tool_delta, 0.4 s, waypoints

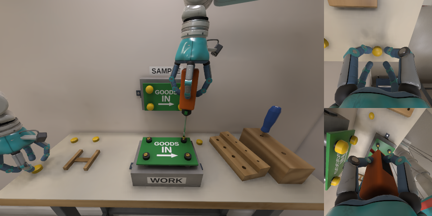R 75 87 293, 1 100 -1, -30 -1 -96, 34, tips 0 -22 122, 24 0 122, 0 26 122, -24 0 122. L -425 310 243, 0 100 1, 70 0 -71, 40, tips 0 27 123, 27 0 123, 0 -27 123, -27 0 123. Base. Head 0 25. Camera 348, 0 42 91, 100 0 0

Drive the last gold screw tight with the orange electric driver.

R501500511499500500485t500538469i453500454m500451453r547500455 L500500500500500500499t500500501i500500500m500501500r500500500 B500500500 E500500
